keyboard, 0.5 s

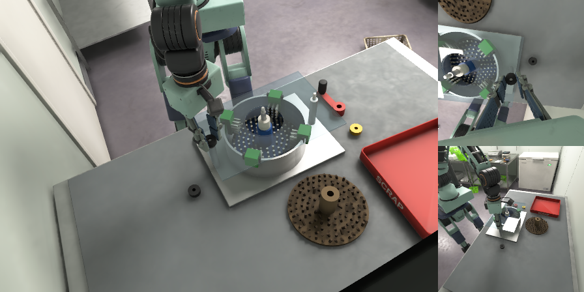R -108 589 467, 1 100 0, -69 1 -73, 27. Base. Camera 1578, -12 80 59, 99 14 0

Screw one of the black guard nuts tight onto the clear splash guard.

> d2 w1 e3 x8
